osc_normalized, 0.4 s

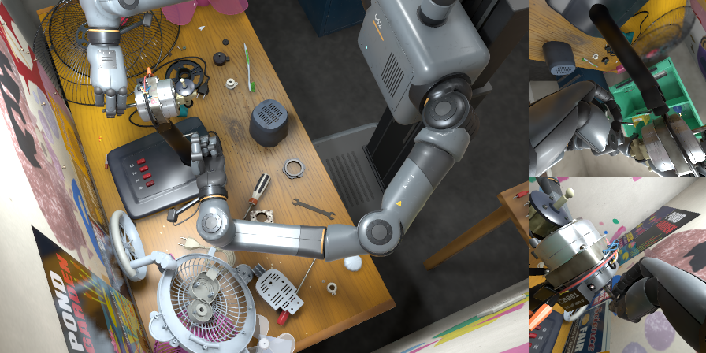R 760 -29 398, 26 21 -94, 10 96 24, 1, tips 17 36 123, 24 54 124, 6 53 124, -14 43 56. L 612 43 334, -1 -81 59, 33 56 76, 0, tips 17 -39 107, 24 -50 109, 6 -45 65, -13 -42 58. Base. Camera 675 587 1384, -16 -35 -93, -94 33 4

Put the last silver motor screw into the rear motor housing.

[0.000, 0.002, 0.000, 0.000, 0.000, 0.000, 0.99, 0.000, 0.000, 0.000, 0.000, 0.000, 0.000, 0.000, 0.000, 0.000, 0.000, 0.000, 0.000, 0.044, -0.140, 0.104, -0.006, 0.031, -0.031, 1.00, 0.000, 0.000, 0.000, 0.000, 0.000, 0.000, 0.000, 0.000, 0.000, 0.000, 0.000, 0.000, 0.000, 0.000, 0.000]
